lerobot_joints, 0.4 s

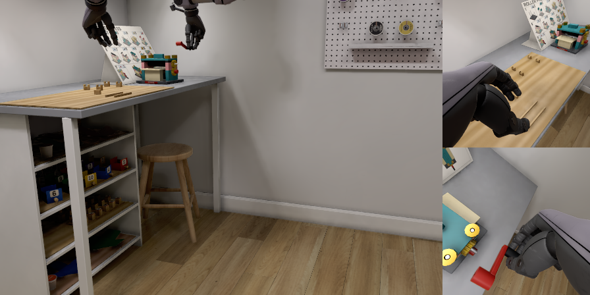R joints -21 19 112 2 -88 87, 285 -393 970, -6 35 -93, 17 -92 -36, 11, tips 16 33 124, 22 60 125, 5 60 125, -12 43 56, -28 40 50. L joints -55 14 133 39 -45 -10, 155 197 996, -12 -41 -91, -98 22 3, 42, tips 15 -19 125, 23 -76 126, 5 -76 125, -11 -40 66, -27 -38 59. Torso joints 774. Base. Camera -991 1212 998, 55 -80 -24, -82 -57 -1
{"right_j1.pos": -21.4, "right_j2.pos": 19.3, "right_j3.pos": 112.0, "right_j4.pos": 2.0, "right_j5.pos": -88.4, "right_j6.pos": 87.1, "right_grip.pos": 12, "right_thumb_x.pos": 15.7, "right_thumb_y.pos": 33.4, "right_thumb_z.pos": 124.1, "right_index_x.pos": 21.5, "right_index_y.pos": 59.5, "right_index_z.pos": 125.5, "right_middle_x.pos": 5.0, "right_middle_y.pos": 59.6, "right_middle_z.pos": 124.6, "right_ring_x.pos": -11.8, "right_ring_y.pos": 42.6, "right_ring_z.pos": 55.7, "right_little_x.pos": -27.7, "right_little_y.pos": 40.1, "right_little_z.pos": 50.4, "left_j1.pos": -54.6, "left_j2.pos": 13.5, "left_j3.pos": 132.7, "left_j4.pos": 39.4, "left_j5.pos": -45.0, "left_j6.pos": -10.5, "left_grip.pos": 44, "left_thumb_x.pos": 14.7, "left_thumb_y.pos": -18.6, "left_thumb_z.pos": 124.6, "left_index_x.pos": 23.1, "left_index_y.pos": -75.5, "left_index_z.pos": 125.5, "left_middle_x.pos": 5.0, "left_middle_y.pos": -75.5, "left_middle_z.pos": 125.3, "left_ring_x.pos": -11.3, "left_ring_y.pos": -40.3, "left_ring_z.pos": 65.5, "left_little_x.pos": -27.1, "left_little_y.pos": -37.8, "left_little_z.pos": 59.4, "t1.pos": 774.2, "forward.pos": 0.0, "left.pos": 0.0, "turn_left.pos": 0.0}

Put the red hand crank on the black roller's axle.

{"right_j1.pos": -21.3, "right_j2.pos": 19.3, "right_j3.pos": 112.0, "right_j4.pos": 1.8, "right_j5.pos": -88.5, "right_j6.pos": 87.1, "right_grip.pos": 0, "right_thumb_x.pos": 18.8, "right_thumb_y.pos": 50.5, "right_thumb_z.pos": 118.0, "right_index_x.pos": 20.6, "right_index_y.pos": 49.8, "right_index_z.pos": 122.4, "right_middle_x.pos": 5.0, "right_middle_y.pos": 52.9, "right_middle_z.pos": 121.9, "right_ring_x.pos": -11.6, "right_ring_y.pos": 42.7, "right_ring_z.pos": 55.6, "right_little_x.pos": -27.3, "right_little_y.pos": 39.3, "right_little_z.pos": 50.9, "left_j1.pos": -54.5, "left_j2.pos": 13.4, "left_j3.pos": 132.7, "left_j4.pos": 39.5, "left_j5.pos": -44.9, "left_j6.pos": -10.6, "left_grip.pos": 44, "left_thumb_x.pos": 14.7, "left_thumb_y.pos": -18.8, "left_thumb_z.pos": 124.6, "left_index_x.pos": 22.6, "left_index_y.pos": -75.5, "left_index_z.pos": 125.5, "left_middle_x.pos": 5.0, "left_middle_y.pos": -76.0, "left_middle_z.pos": 125.6, "left_ring_x.pos": -11.5, "left_ring_y.pos": -40.3, "left_ring_z.pos": 65.6, "left_little_x.pos": -27.1, "left_little_y.pos": -37.8, "left_little_z.pos": 59.5, "t1.pos": 774.2, "forward.pos": 5.7, "left.pos": -11.2, "turn_left.pos": -1.7}
